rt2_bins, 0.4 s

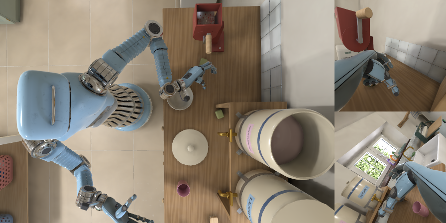R 541 -94 356, 26 96 8, 97 -26 -1, 108, tips 16 23 126, 25 155 127, 7 155 127, -11 156 122, -28 156 103. L 364 528 132, 70 23 -68, 24 -97 -8, 75, tips 16 -43 128, 26 -135 127, 6 -135 127, -9 -63 72, -21 -61 62. Camera 347 273 1072, -2 -1 -100, 71 70 -2

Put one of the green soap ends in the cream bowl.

0 128 128 128 128 128 128 0 128 128 128 128 128 128 128 128 128 128 128 128 128 128 128 71 145 88 128 129 168 77 128 128 128 128 128 128 128 128 128 128 128 128 128 128 128
